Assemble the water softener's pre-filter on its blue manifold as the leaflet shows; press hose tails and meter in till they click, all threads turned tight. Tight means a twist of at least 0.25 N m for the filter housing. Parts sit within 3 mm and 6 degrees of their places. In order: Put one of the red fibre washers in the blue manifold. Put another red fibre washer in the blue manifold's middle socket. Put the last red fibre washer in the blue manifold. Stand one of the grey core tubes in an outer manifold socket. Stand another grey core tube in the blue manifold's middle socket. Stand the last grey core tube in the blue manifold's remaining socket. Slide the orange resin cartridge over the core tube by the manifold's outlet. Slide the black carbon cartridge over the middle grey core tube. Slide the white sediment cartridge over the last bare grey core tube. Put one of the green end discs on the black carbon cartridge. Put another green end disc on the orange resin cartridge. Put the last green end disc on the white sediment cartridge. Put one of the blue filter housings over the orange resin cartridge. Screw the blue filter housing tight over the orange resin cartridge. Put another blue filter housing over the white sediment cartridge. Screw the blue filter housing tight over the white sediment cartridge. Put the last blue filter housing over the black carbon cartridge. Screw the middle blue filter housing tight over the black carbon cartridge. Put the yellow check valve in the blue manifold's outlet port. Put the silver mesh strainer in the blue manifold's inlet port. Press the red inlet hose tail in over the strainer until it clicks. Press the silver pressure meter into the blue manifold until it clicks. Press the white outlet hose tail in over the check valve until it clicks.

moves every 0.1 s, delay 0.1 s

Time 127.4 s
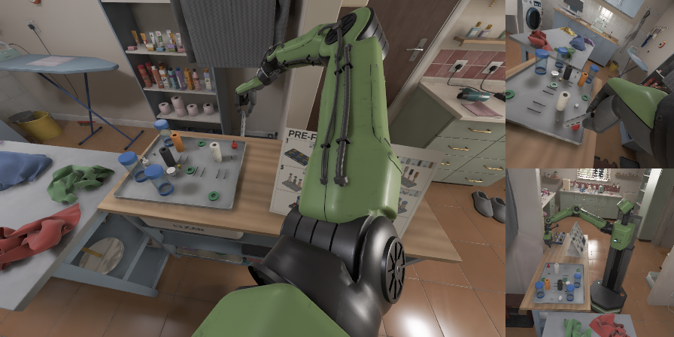C548 R489588404491599488403494523002t515535624i516560625m506545563r490543556e543521344 E451548

B500500418
B500500422
B500500426
B500500430
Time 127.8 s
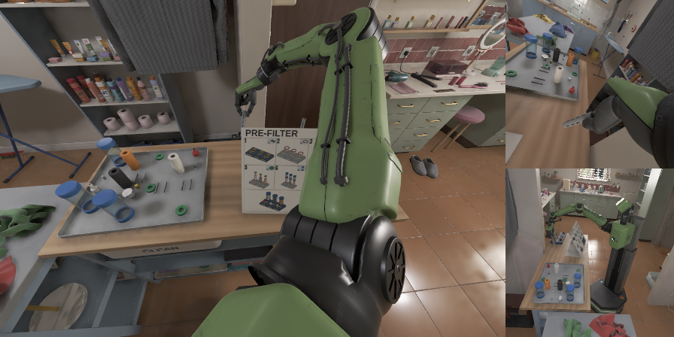C548 R489588404491599488403494523003t515535624i516560625m506545563r490543556e546521343 E451548

B500500435
B500500441
B500500447
B500500454
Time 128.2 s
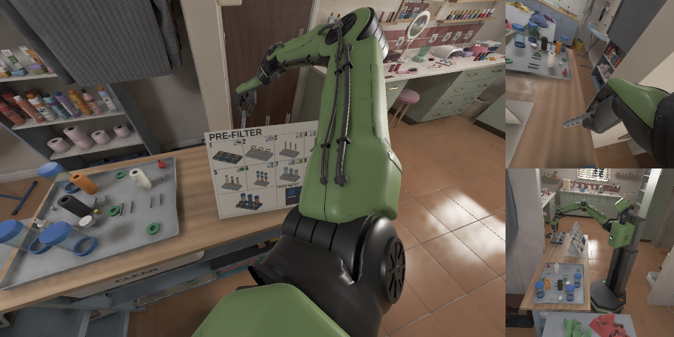C548 R489588404491599488403494523003t515535624i516560625m506545563r490543556e543521344 E451548

B500500461
R498500499 B500500469
B500500476
B500500484
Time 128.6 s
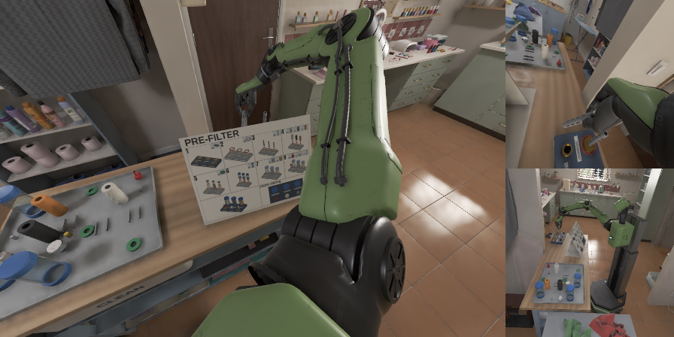C548 R489588404491599488403494523003t515535624i516560625m506545563r490543556e543521344 E451548

R498499500 B500500492
hold
hold
hold
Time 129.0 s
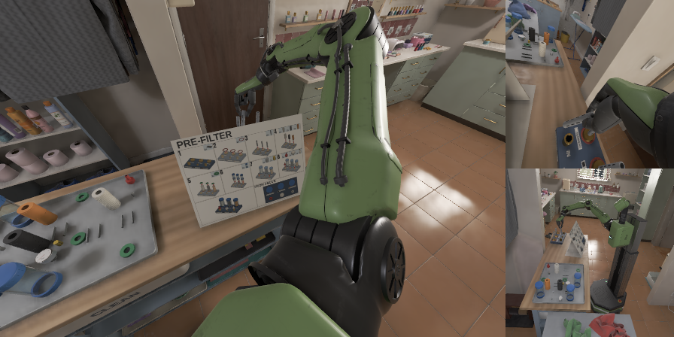C548 R489587404491599488403494523003t515535624i516560625m506545563r490543556e542520344 E451548

hold
R508503510502503499500
R517507520504506498500
R526511528505508497500t502513496
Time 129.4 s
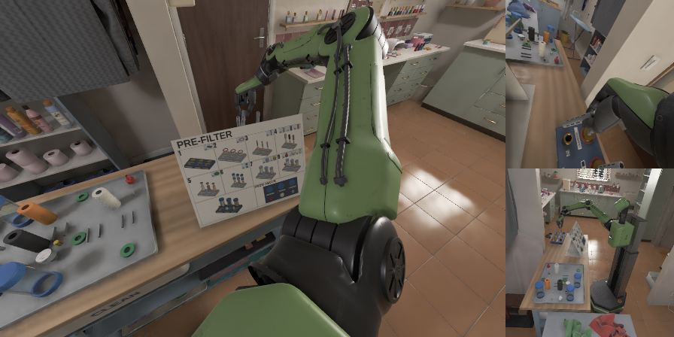C548 R491588407492599490404495526003t515535624i516560625m506545563r490543556e543522345 E451548

R531511531506509496500
R534511532507510495500
R534510532507511494500
R534508531508511494500
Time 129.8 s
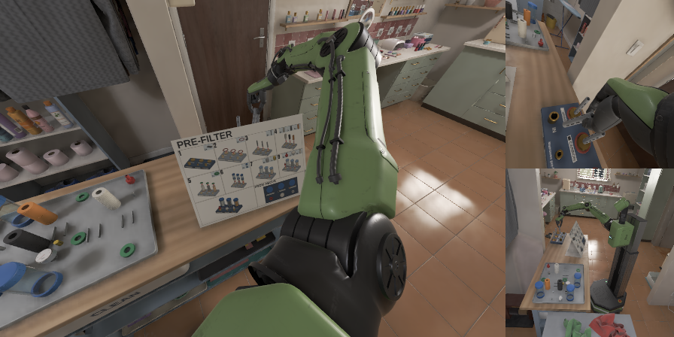C548 R502592418496600498407497536003t515535624i516560625m506545563r490543556e543526346 E451548

R534506532509512494500
R532504532510512493500
R528502530510511493500
R523502526509510493500
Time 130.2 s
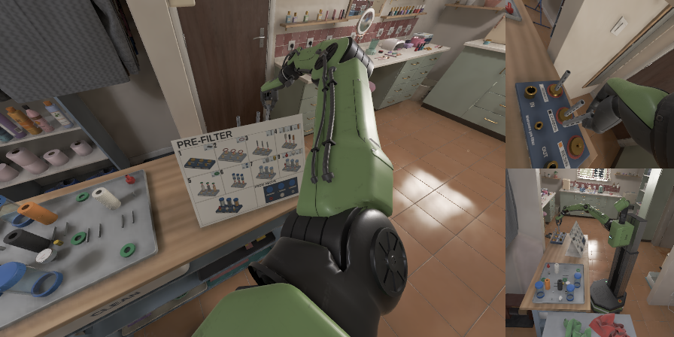C548 R519595434507599511415499553003t515535624i516560625m506545563r490543556e542532348 E451548

R519503521508509494500
R512507514505507496500
R506510508503505497500
R502508504502503498500
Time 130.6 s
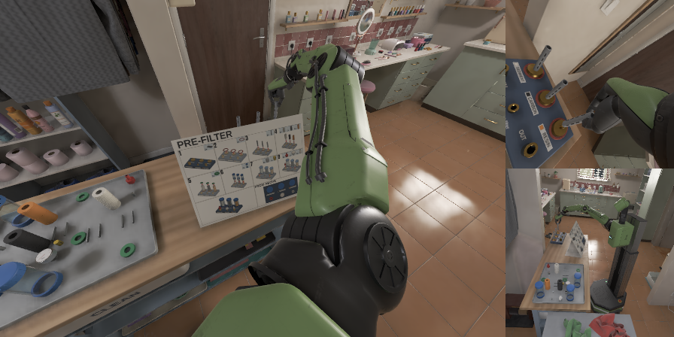C548 R526598441515597519422500563003t515535624i516560625m506545563r490543556e540535349 E451548

hold
hold
hold
hold
hold
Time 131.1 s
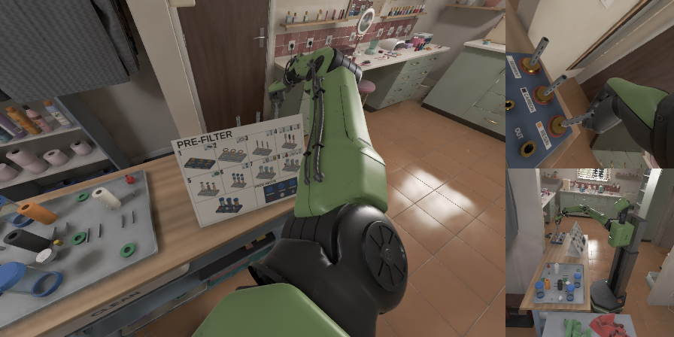C548 R527599442517597520423500564003t515535624i516560625m506545563r490543556e540536349 E451548

R501499500
hold
hold
R500500499
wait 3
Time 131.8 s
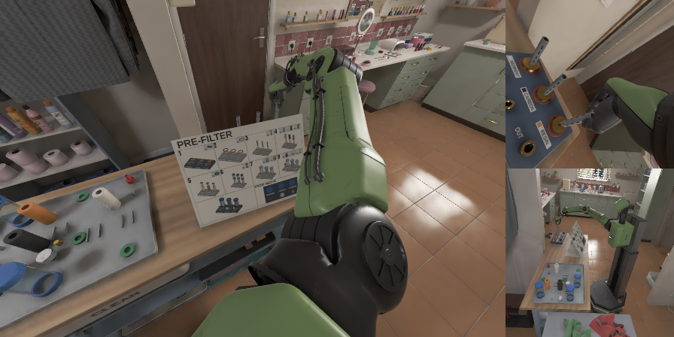C548 R527599442517597520423500564003t515535624i516560625m506545563r490543556e540536349 E451548

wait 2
R499502499500500501500
R499503498501500502500
R500503499
hold
R500503500500501500500
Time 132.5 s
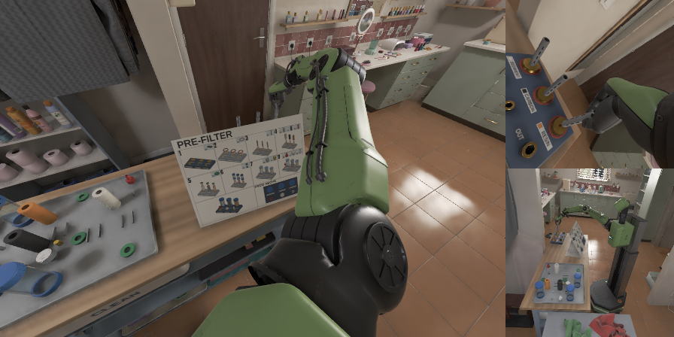C548 R527600442515597521423498564003t515535624i516560625m506545563r490543556e542535349 E451548

R500505500
R500505499500501500500
R500505499500501500500
R500503500500501500500
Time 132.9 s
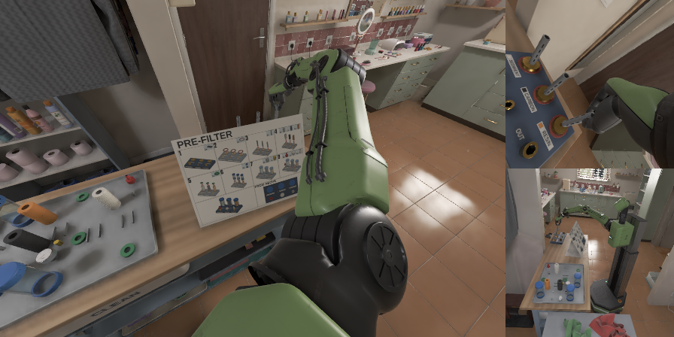C548 R527602442515597521424498565003t515535624i516560625m506545563r490543556e542536349 E451548

hold
hold
hold
R500504500500502500500
R499509500500503500500
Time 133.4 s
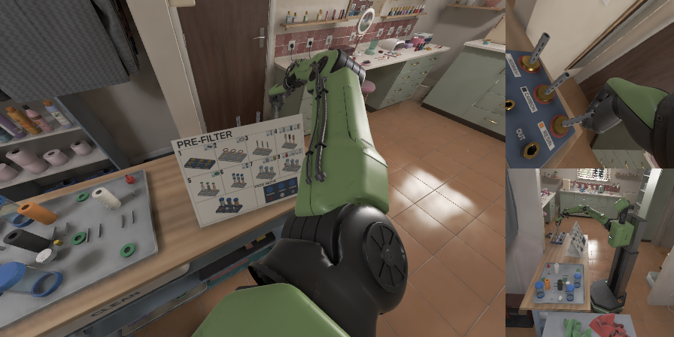C548 R527602442516597521425498566003t515535624i516560625m506545563r490543556e542536349 E451548

R499507500
R500502500500501500500
hold
hold
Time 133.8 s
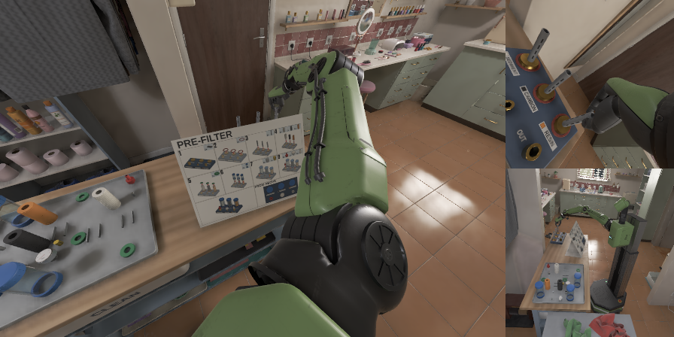C548 R527605442516597520427498568003t515535624i516560625m506545563r490543556e541536349 E451548

Rt500510497i501490497
Rt500503499i500497499
Rt500499500i500501500
Rt500498500i500502500
Rt500497500i500503500
Rt500496500i500504500
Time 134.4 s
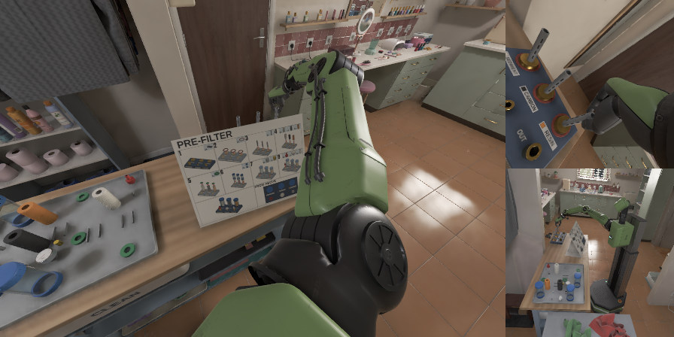C548 R527605442516597520427498568006t515533625i515563625m506545563r490543556e541536349 E451548

Rt500493500i500505500m500501503r500498504
Rm500499504r500499505
Rm500498508r500499505
Rm500499507r500499505
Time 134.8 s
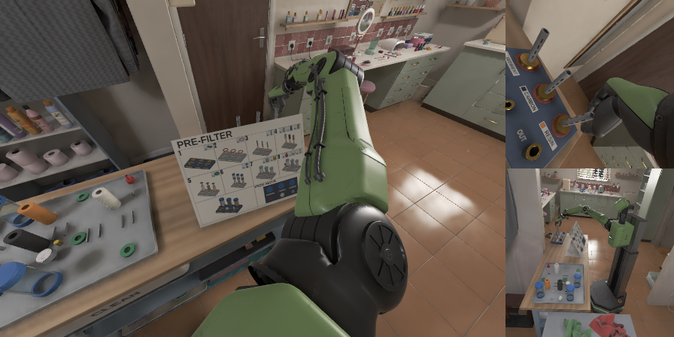C548 R527605442516597520427498568015t515526625i515568625m506544566r490542560e541536349 E451548

Rm500501504r500499505
Rm500500502
Rm500500502
hold
Rm500500502
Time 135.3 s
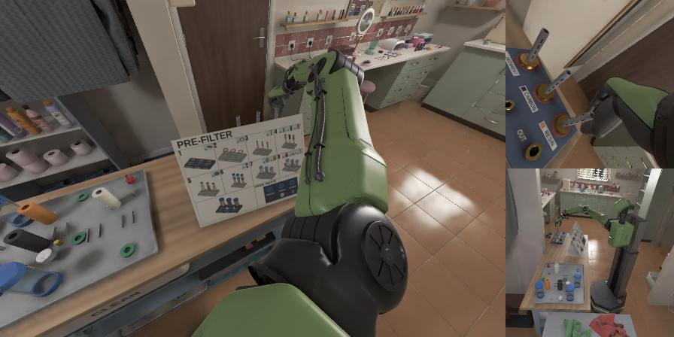C548 R527605442516597520427498568015t515526625i516568625m507543573r490541566e541536349 E451548

R499499499
R499492499500497500500
R500484500500495500500
R501481500500495500500
R500484499500496500500
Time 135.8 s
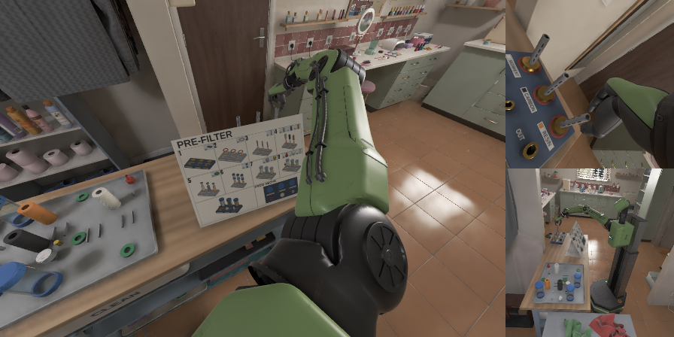C548 R527600442515597521423498564015t515526625i516568625m507543574r490541566e542535349 E451548

R499491499500497500500
R500496500
R500499500
hold
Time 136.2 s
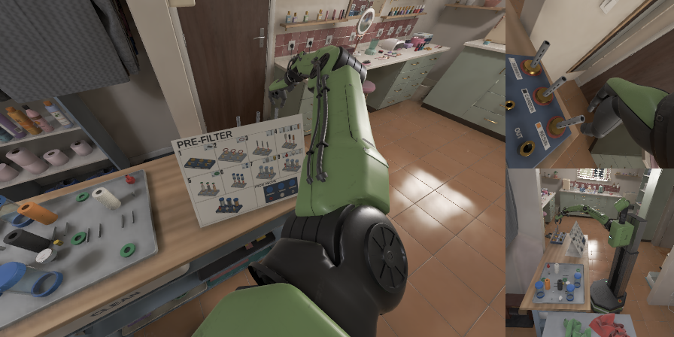C548 R527597442515597521421498562015t515526625i516568625m507543574r490541566e542535348 E451548

hold
Rt500496501i500505501m499500504
Rt500485502i502517502m499504521
Rt500472501i505528501m498527543
Rt500469498i507529498m499552544
Rt500477496i506520496m500552526
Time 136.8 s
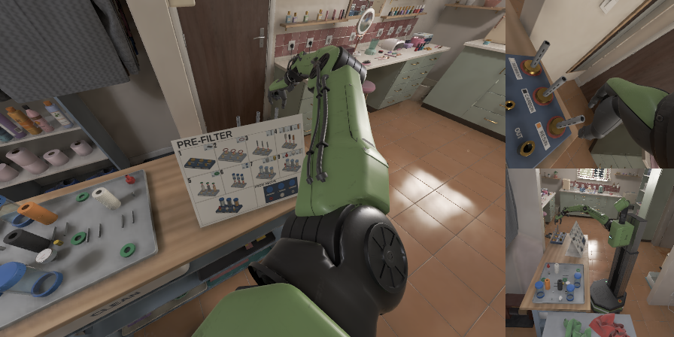C548 R527597442515597521421498562055t515504627i519592628m504557610r490541566e542535348 E451548

Rm502538507
hold
hold
hold
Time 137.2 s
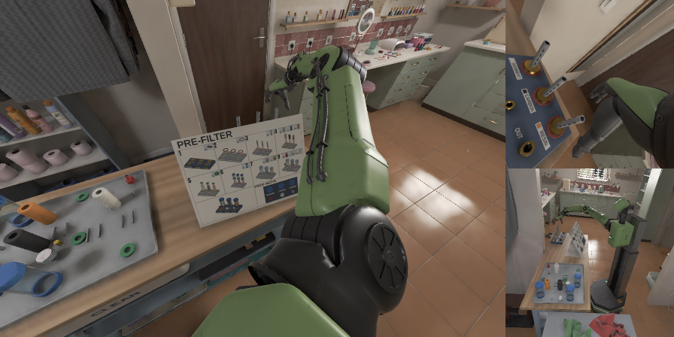C548 R527597442515597521421498562096t515488623i523606624m506605625r490541566e542535348 E451548

hold
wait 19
R489499493498496502500t500508502i500494502m500497500
R478497486496492503500t500517502i500483502m500488500
R470495480495489504500
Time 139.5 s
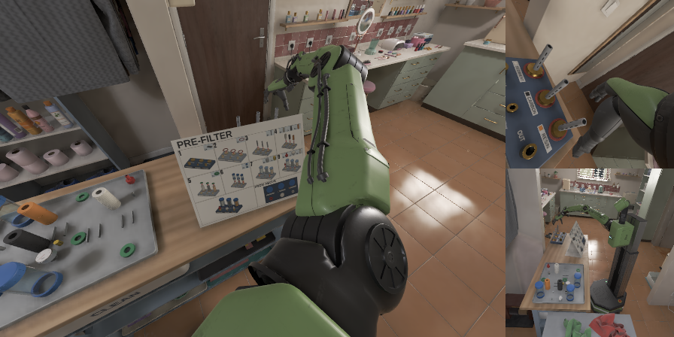C548 R524597440512597520419498559096t515492624i523602625m506604625r490541566e542534348 E451548

R466494475494487504500t500511500i500490500m500488500
R465495472494485504500t500508499i500491499m500488500
R466496470494485504500t500509500i500491500m500488500
R468496469495485504500t500504500i500496500m500495500
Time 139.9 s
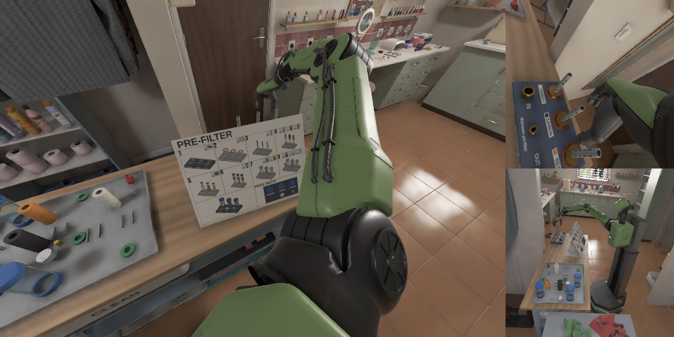C548 R509595430504599514409498542063t515508624i523585625m506587625r490541566e542529347 E451548

R469496467495485503500t500504500i500497500m500496500
R469498466495485503500t500507499i500496499m500496499r500500499
R471500466495486502500t500501500i500499500m500497500r500499500
R477500471497488502500t501507500i500496500m500496500
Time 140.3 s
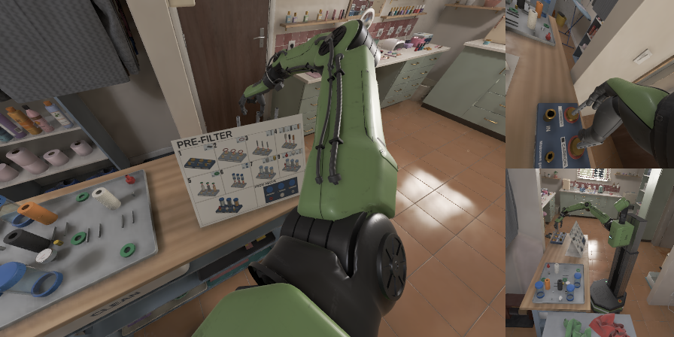C548 R494595414497600506402496519049t515516624i523579625m506580625r490541565e542524345 E451548

R484500477498491502500t500498500i500501500m501500500
R492500487498495501500
R498500495m500502500
Rt500498500
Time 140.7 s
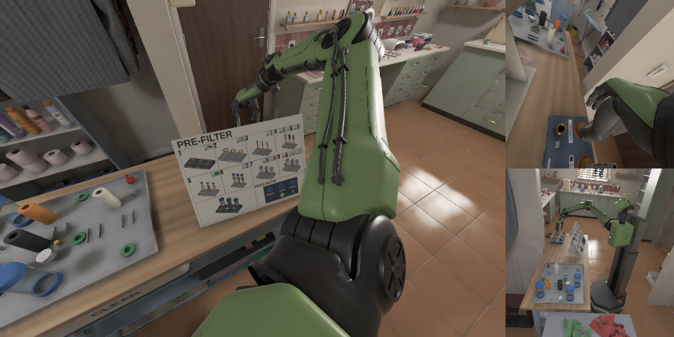C548 R490595408495600503401495511050t515515624i523580625m507580625r490540566e542522345 E451548

hold
hold
B500500504
B500500511
B500500521
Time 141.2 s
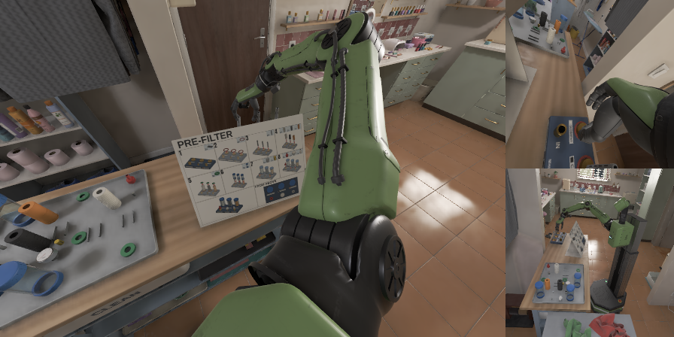C548 R490595408495600503401495511052t515514624i523580625m506580625r490540566e542522345 E451548

R498500499 B500500530
B500500539
B500500547
B500500554
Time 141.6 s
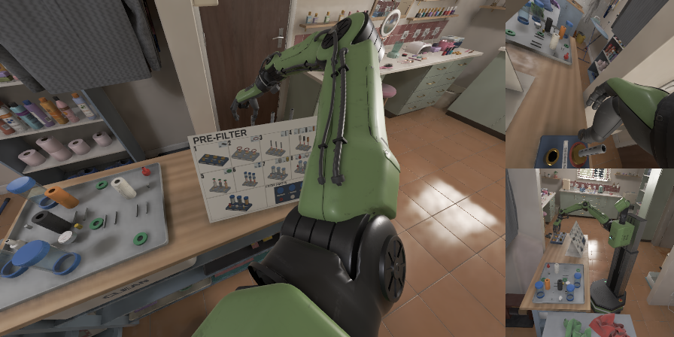C548 R490595408495600503401495511052t515514624i523580625m506580625r490540566e542522345 E451548

R499500500 B500500560
B500500565
R498499499 B500500571
B500500576
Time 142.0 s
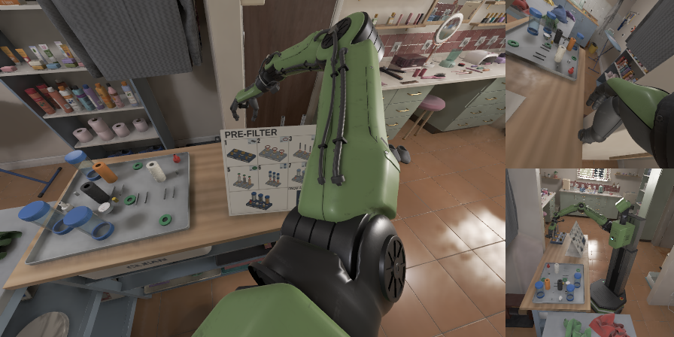C548 R489595407495600503401495511052t515514624i523580625m506580625r490540566e542522345 E451548

B500500579
B500500582
B500500584
B500500585
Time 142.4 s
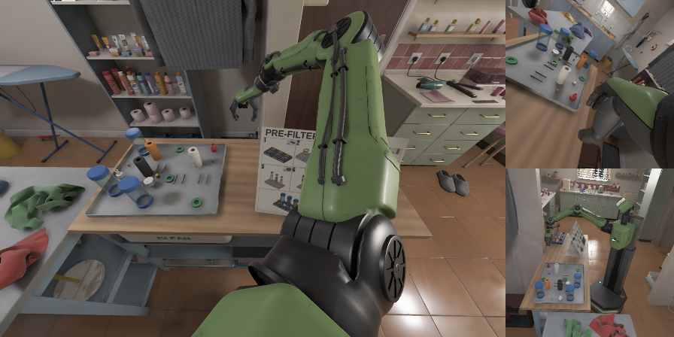C548 R489595407495600503401495511052t515514624i523580625m506580625r490540566e542522344 E451548

B500500585
B500500584
B500500582
B500500579
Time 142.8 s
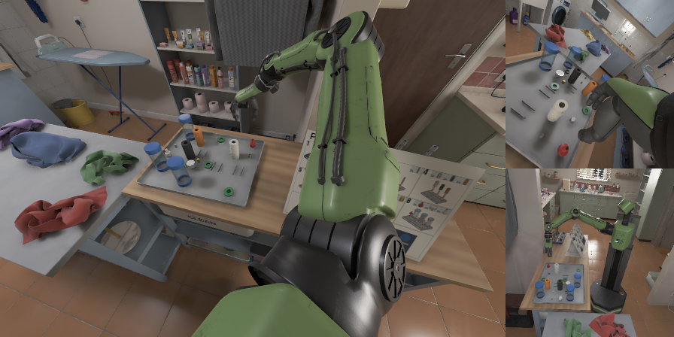C548 R489595407495600503401495511052t515514624i523580625m506580625r490540566e542522344 E451548

B500500575
B500500570
B500500564
R501500500 B500500558
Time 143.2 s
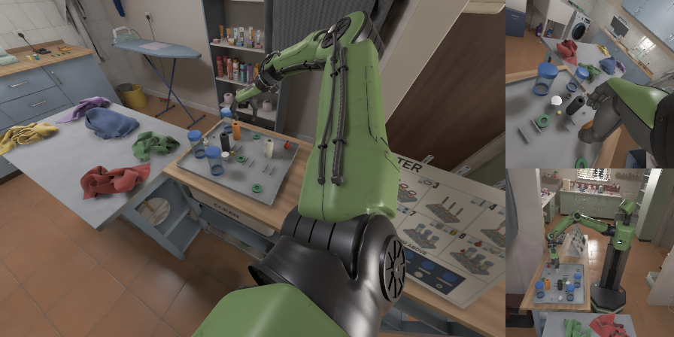C548 R489595407495600503401495511052t515514624i523580625m506580625r490540566e545522344 E451548

B500500552
B500500544
B500500536
R501500500 B500500527
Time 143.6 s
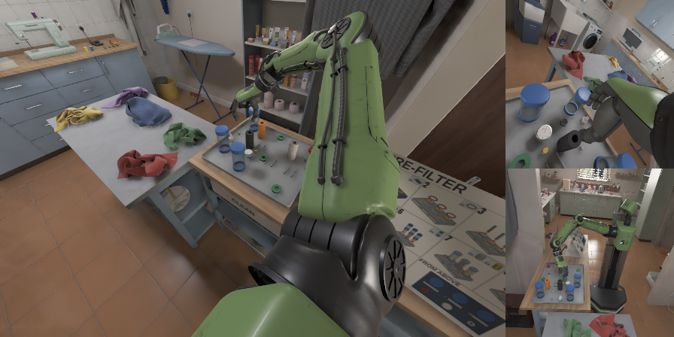C548 R489595408495600503401495511052t515514624i523580625m506580625r490540566e544522344 E451548

B500500519
B500500510
R502500500
hold
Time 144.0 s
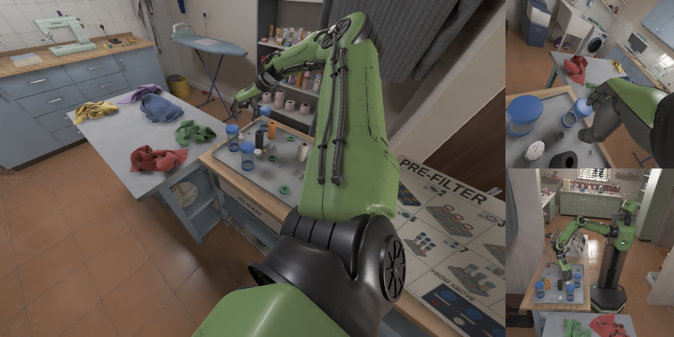C548 R490595408495600503401495511052t515514624i523580625m506580625r490540566e542522345 E451548

hold
hold
R499499500
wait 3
R510505509502502499500
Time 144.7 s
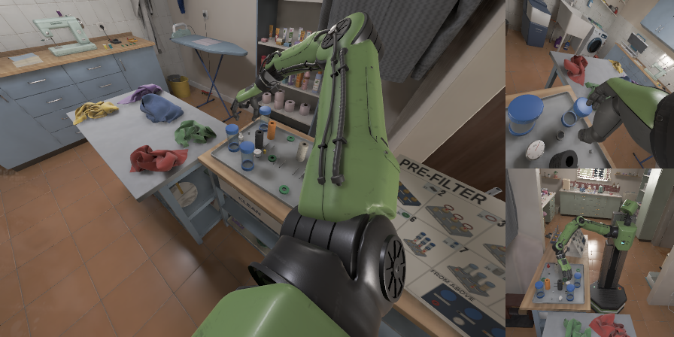C548 R490595408495600503401495511052t515514624i523580625m506580625r490540566e542522345 E451548

R522510519504505498500
R533513527505507498500
R538513529507508497500
R541513530508509497500
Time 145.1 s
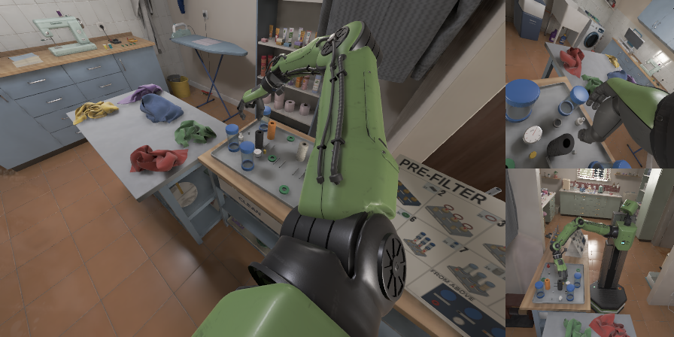C548 R500599416498600509402496518052t515514624i523580625m506580625r490540566e545528346 E451548

R540511528509509496500
R536509524508508496500
R531509520507507496500
R520511514506506496500
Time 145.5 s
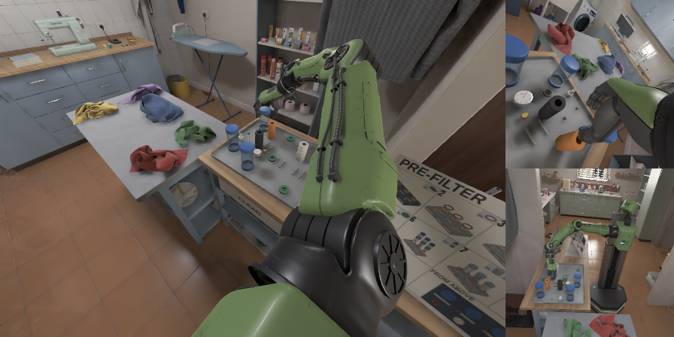C548 R515603427504598519404498529052t515514624i523580625m506580625r490540566e547532346 E451548

R510512507504505497500
R503508503
R501504501
R500501500500501500500
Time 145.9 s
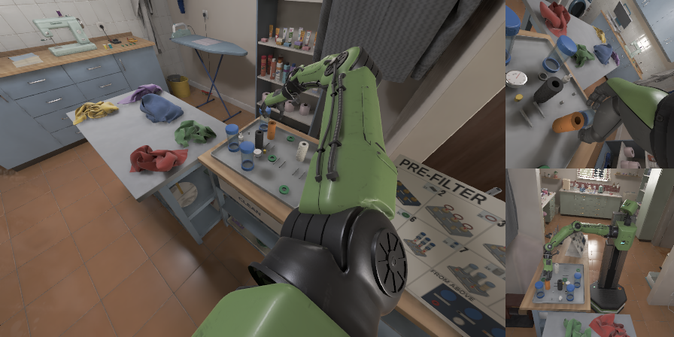C548 R521607431509597524406500535052t515514624i523580625m506580625r490540566e549534346 E451548

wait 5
R499500500
hold
hold
hold
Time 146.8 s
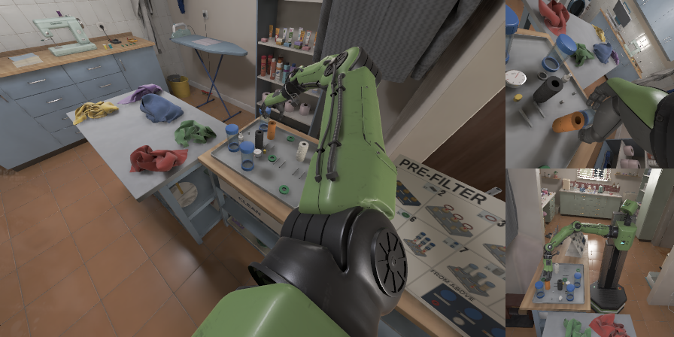C548 R521607431509597524407500536052t515514624i523580625m506580625r490540566e548534346 E451548

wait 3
R500509500500504500500
R500519500500509500500
R500523500500511500500
R499520500500511500500
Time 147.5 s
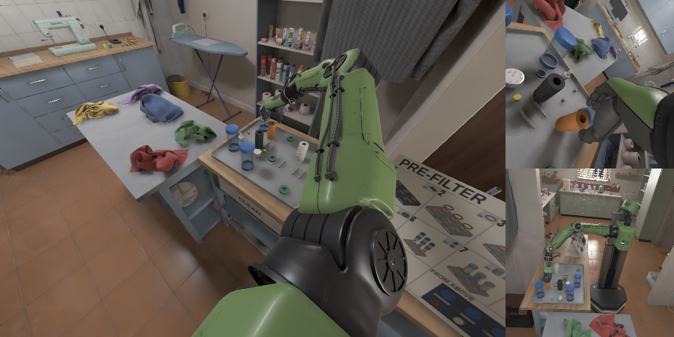C548 R521614431512597523411500545052t515514624i523580625m506580625r490540566e548536347 E451548

R499512500
hold
hold
R500500500500500500500
R500500500t500504500i500496500m500496500
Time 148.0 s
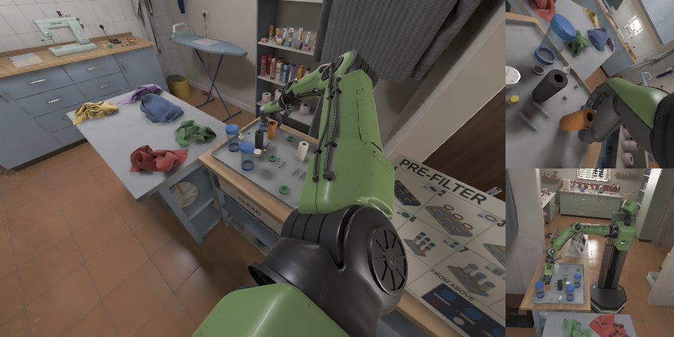C548 R521617431513597522414500551052t515514624i523580625m506580625r490540566e548536347 E451548

Rt500512500i500488500m500488500
Rt500512500
Rt500502500i501500500m500499500
Rt501507498i500498499m500498499r500501499
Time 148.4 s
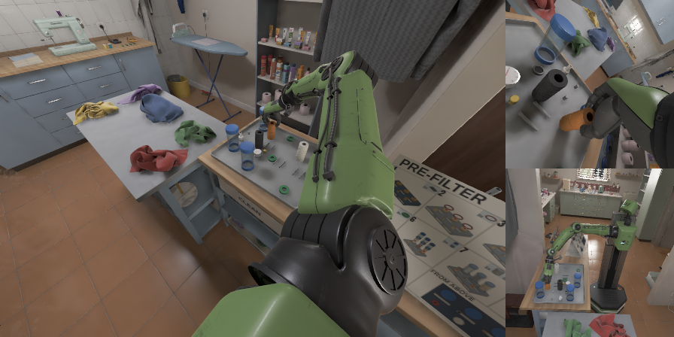C548 R521617431513597522414500551034t515522625i524571625m506571625r490540566e548536347 E451548

Rt501513497i499495499m500495498r500500497
Rt501514497i499493499m500493498
Ri499493499r500500497
Rt501513497i499493499m500493498r500500497
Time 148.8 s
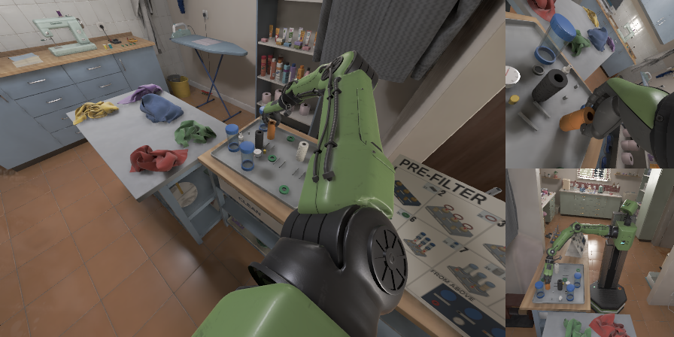C548 R521617431513597522414500551031t515525624i523571625m506571625r490540563e548536347 E451548

Ri499492499m500492498
Rt501514497r500500497
R500498500500499500500t501515497
R500489500500495500500r500501497
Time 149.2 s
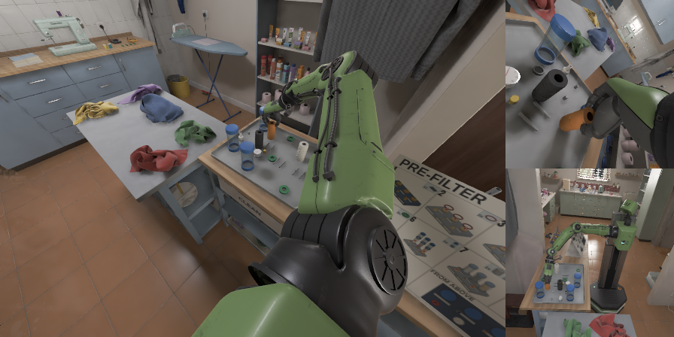C548 R521617431513597522414500551031t515525624i523570625m506570625r490540559e548536347 E451548

R498478499500490501500t501516496
R493470498499490503500i499492498m500492498r500501498
R487467496497491504500t501517495m500491497r500501499
R478463495497492504500t501518495i499491498r500501499
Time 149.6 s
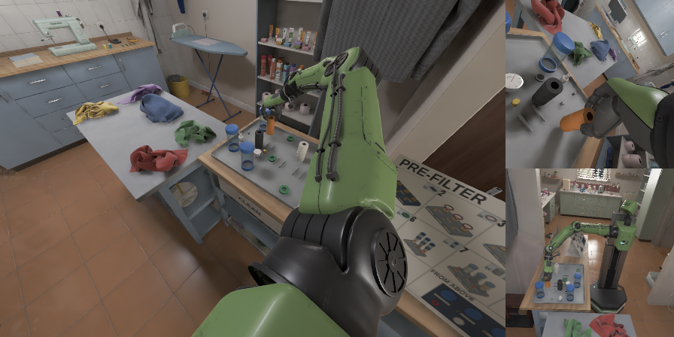C548 R519607430508597523408498540030t515525624i523570625m506570625r490541557e548535346 E451548

R472460493497491504500r500502499
R471463490497491503500
R473469486496491503500
R472475478494490504500
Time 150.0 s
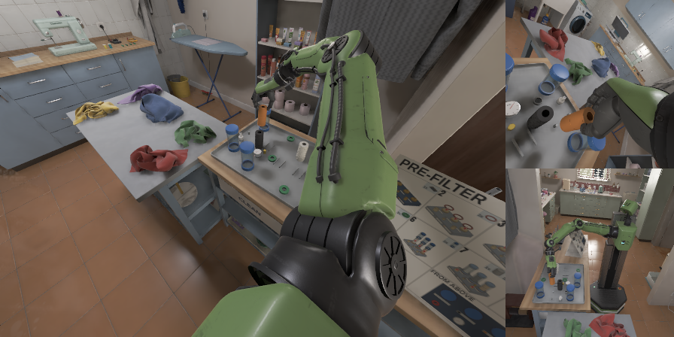C548 R508592427500598519404495528030t515525624i524570625m506570625r490543556e545528346 E451548

R469479469492488504500
R468480463490487503500
R469480462491487502500
R475483466492489502500
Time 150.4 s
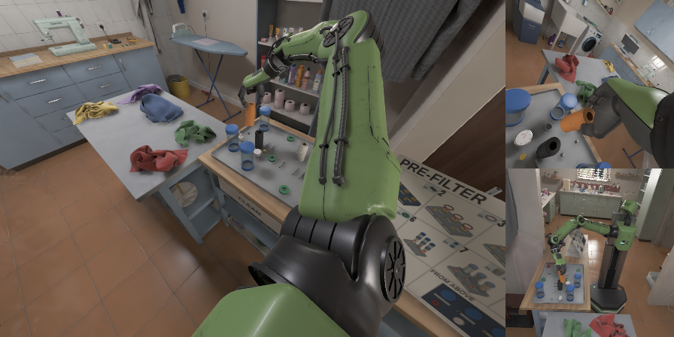C548 R494583414494600506401493511030t515525624i524570625m506570625r490543556e542522344 E451548

R483487473494492502500
R492493485
R498498494499498501500
hold
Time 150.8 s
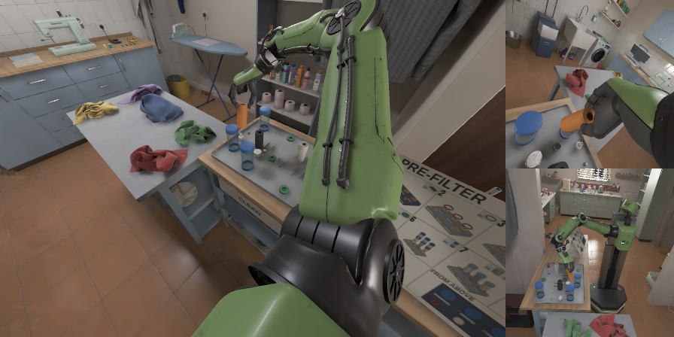C548 R488579405491600499400491502030t515525624i524570625m506570625r490543556e542517343 E451548

hold
hold
hold
R500499500 B496500503
B483500510
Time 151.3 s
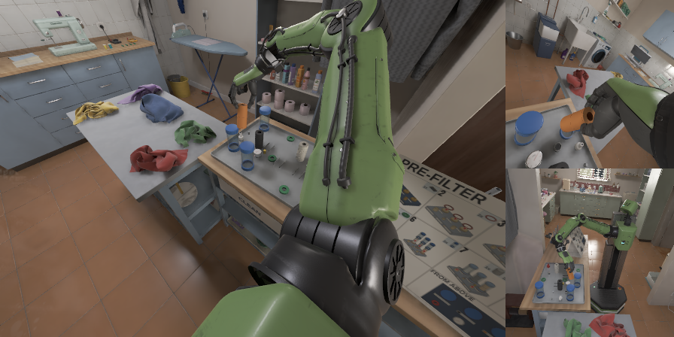C548 R488579404491600499400491502030t515525624i524570625m506570625r490543556e542517343 E451548

B469500518
R502497496500500500500 B463499523
B468499520
B482500511
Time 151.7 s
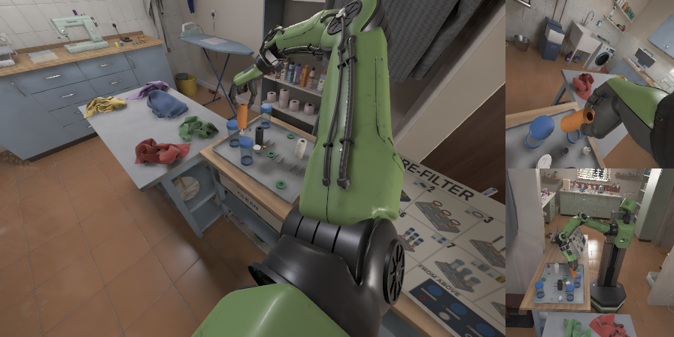C548 R488578404491600499400491502030t515525624i524570625m506570625r490543556e541517344 E451548

R497503504 B495500498
B501500489
B501500481
B500500472
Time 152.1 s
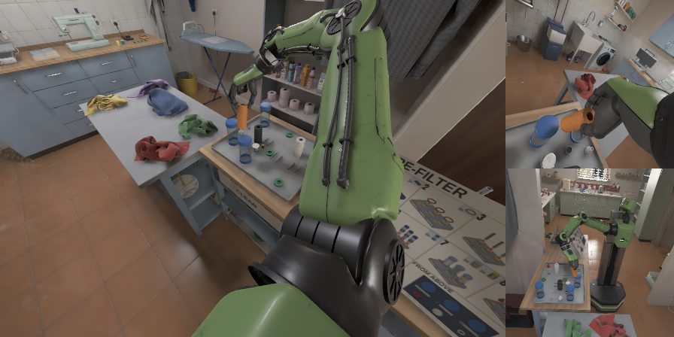C548 R488579404492600499400492502030t515525624i524570625m506570625r490543556e542517342 E451548

R502498498 B500500464
R501499500 B500500456
R501500502 B500500449
B500500442
